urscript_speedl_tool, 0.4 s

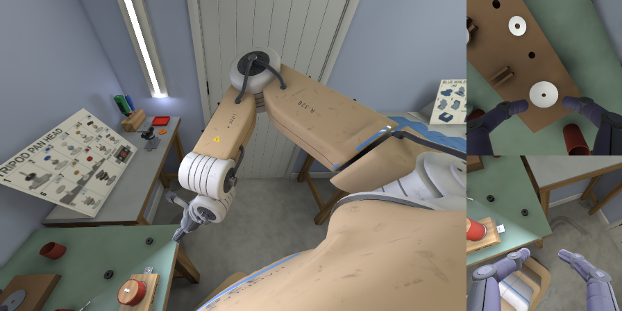R -146 476 206, -47 86 18, 36 1 93, 42, tips 0 -30 145, 0 29 146. L -602 560 33, 0 100 -1, -86 0 51, 45, tips 0 33 134, 0 -29 130. Base. Camera 613, 0 69 73, 100 0 0

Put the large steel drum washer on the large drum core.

speedl(in_tool([0.000, 0.000, 0.000, 0.00, 0.00, 0.00]), a=5) # right
rq_move(169) # right
set_thumb([0.000, 0.000, 0.000]) # right
set_index([0.000, 0.000, 0.000]) # right
speedl(in_tool([-0.002, -0.001, 0.000, 0.00, 0.00, 0.00]), a=5) # left
rq_move(159) # left
set_thumb([0.000, 0.001, -0.005]) # left
set_index([0.000, -0.007, 0.002]) # left
set_base([0.000, 0.000, 0.000])
